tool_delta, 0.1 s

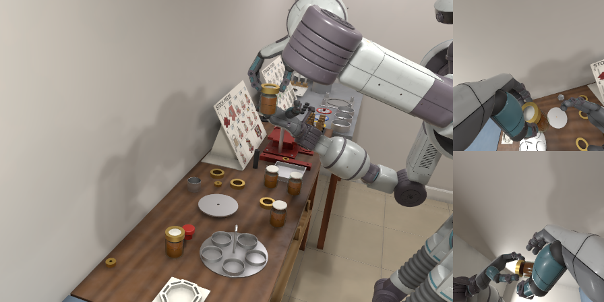R 216 464 1365, -12 -71 -70, -99 0 17, 81, tips 21 7 153, 33 108 154, 9 108 155. L 163 381 1272, -1 100 2, 100 1 -5, 49, tips 22 -23 153, 34 -93 155, 10 -93 154. Base. Camera 862, 3 43 90, 100 -7 0

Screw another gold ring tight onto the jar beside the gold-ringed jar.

R499500527500499500501t500499500i500501500 L533532474499498476485t502474495i499513498m500511497 B500500500
